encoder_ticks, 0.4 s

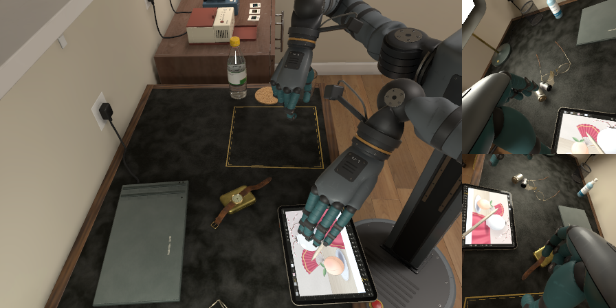R joints 85 113 -56 136 113 -74 10, 272 -288 227, -9 7 -99, 94 32 -6, 38, tips 15 9 119, 15 80 112, 6 44 74, -10 40 67, -21 39 60. L joints 105 7 -87 99 68 -94 90, 436 -72 214, 0 0 -100, -100 0 0, 96, tips 15 12 123, 21 -106 124, 4 -106 125, -13 -107 122, -28 -104 102. Torso joints 621. Camera 752 99 719, -40 -57 -72, -77 64 -7
3013,3334,1406,3591,3332,1202,2161,38,15,9,119,15,80,112,6,44,74,-10,40,67,-21,39,60,3242,2132,1061,3176,2827,982,3077,96,15,12,123,21,-106,124,4,-106,125,-13,-107,122,-28,-104,102,621

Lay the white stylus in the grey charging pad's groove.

2930,3113,1344,3600,3276,1264,2093,16,17,25,107,17,68,108,6,44,74,-10,41,66,-21,39,59,3243,2130,1063,3177,2828,980,3079,96,15,12,123,21,-106,124,4,-106,125,-13,-107,122,-28,-104,102,621
